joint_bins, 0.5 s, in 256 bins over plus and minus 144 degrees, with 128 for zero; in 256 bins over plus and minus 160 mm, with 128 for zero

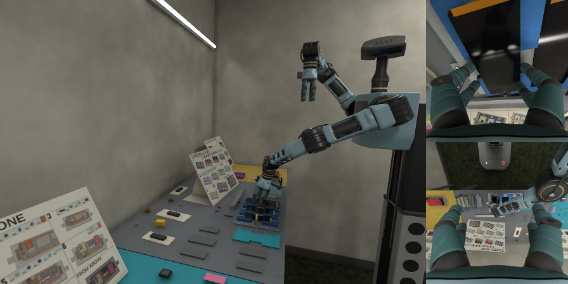R joints 139 10 -95 84 138 -98 -15, 347 28 573, 0 0 -100, 0 100 0, 112, tips 19 -66 131, 19 66 131, -19 66 131, -19 -66 131. L joints 65 2 -107 50 70 -50 -42, 547 10 33, 23 -7 -97, 22 98 -1, 71, tips 18 45 131, 19 -42 131, -19 -39 131, -19 40 131. Torso joints 834. Base. Camera 430 1224 521, 30 -94 -15, -95 -31 2

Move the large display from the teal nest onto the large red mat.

128 128 128 128 128 128 128 255 128 128 128 128 128 128 128 128 128 128 128 128 129 129 128 131 127 127 130 129 128 128 128 128 128 128 128 128 128 128 128 128 128 128 128 128
